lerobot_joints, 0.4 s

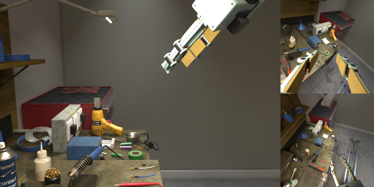R joints 27 10 135 -110 25 -59, 572 -433 367, 39 -65 -65, -76 -63 18, 70. Torso joints 161. Camera 694 257 399, -2 -98 -18, -100 2 0
{"j1.pos": 27.2, "j2.pos": 9.5, "j3.pos": 134.9, "j4.pos": -109.9, "j5.pos": 25.5, "j6.pos": -59.5, "grip.pos": 40, "t1.pos": 161.2}

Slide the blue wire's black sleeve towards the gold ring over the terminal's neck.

{"j1.pos": 33.4, "j2.pos": 16.8, "j3.pos": 129.0, "j4.pos": -100.2, "j5.pos": 9.5, "j6.pos": -83.9, "grip.pos": 10, "t1.pos": 161.2}
